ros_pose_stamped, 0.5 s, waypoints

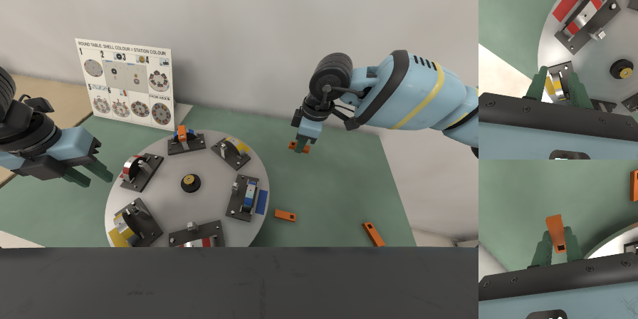R 502 -185 943, 0 -1 -100, -92 38 -1, 21. L 352 313 1008, 1 0 -100, 26 -97 0, 36. Base. Head 0 54. Camera 182 0 1314, 59 0 -81, 0 -100 0
right_pose: {position: {x: 0.5025, y: -0.1854, z: 0.9432}, orientation: {x: 0.555, y: -0.832, z: 0.005, w: 0.001}}
right_gripper: {position: 0.0208}
left_pose: {position: {x: 0.3522, y: 0.3125, z: 1.0083}, orientation: {x: 0.991, y: 0.131, z: 0.005, w: 0.001}}
left_gripper: {position: 0.0358}
base: {forward: 0.0000, left: 0.0000, turn_left: 0.000}
head: {pan: -0.002, tilt: 0.944}

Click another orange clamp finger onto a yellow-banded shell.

right_pose: {position: {x: 0.5077, y: -0.0648, z: 0.9758}, orientation: {x: 0.794, y: -0.608, z: 0.006, w: 0.001}}
right_gripper: {position: 0.0000}
left_pose: {position: {x: 0.3521, y: 0.3124, z: 1.0083}, orientation: {x: 0.991, y: 0.131, z: 0.005, w: 0.001}}
base: {forward: -0.0001, left: 0.0002, turn_left: 0.000}
